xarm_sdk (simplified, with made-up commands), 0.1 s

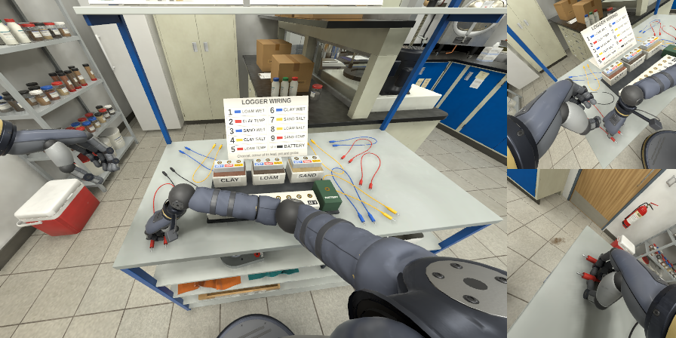R 476 169 -4, -1 0 -100, 19 98 0, 2, tips 18 33 107, 19 57 108, 6 43 74, -10 40 66, -21 39 59. L 500 201 303, -17 -30 -94, -87 50 0, 26, tips 15 -26 124, 21 -67 125, 4 -67 125, -12 -68 122, -28 -70 109. Base. Head -19 43. Camera 128 -27 569, 69 -24 -68, -33 -94 0
right.set_servo_cartesian([476.0, 169.1, -4.1, 179.9, -0.4, 169.0])
right.set_gripper_position(17)
right.move_thumb(17.6, 33.4, 106.7)
right.move_index(18.9, 57.3, 107.7)
right.move_middle(6.0, 43.2, 73.8)
right.move_ring(-10.0, 40.0, 66.4)
right.move_little(-20.9, 39.2, 59.3)
left.set_servo_cartesian([499.9, 200.6, 303.0, -179.9, -19.9, -119.9])
left.set_gripper_position(228)
left.move_thumb(15.2, -26.2, 123.9)
left.move_index(20.9, -66.9, 125.1)
left.move_middle(4.1, -67.0, 125.4)
left.move_ring(-12.4, -68.0, 121.7)
left.move_little(-27.6, -69.7, 109.0)
base.move(0.0, 0.0, 0.0)
head.move(-19.2, 42.9)

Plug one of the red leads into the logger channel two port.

right.set_servo_cartesian([476.2, 169.2, -5.4, 179.9, -0.4, 175.5])
right.set_gripper_position(0)
right.move_thumb(18.1, 38.2, 103.7)
right.move_index(19.3, 52.8, 104.7)
right.move_middle(6.0, 43.2, 71.3)
right.move_ring(-10.0, 40.0, 63.9)
right.move_little(-20.9, 39.2, 57.3)
left.set_servo_cartesian([500.2, 201.0, 302.7, -180.0, -19.9, -119.9])
left.move_thumb(15.2, -27.1, 124.4)
left.move_index(20.9, -66.6, 125.7)
left.move_middle(4.1, -66.9, 125.4)
left.move_ring(-12.4, -68.2, 121.7)
left.move_little(-27.6, -69.6, 108.9)
base.move(-0.1, 0.0, 0.0)
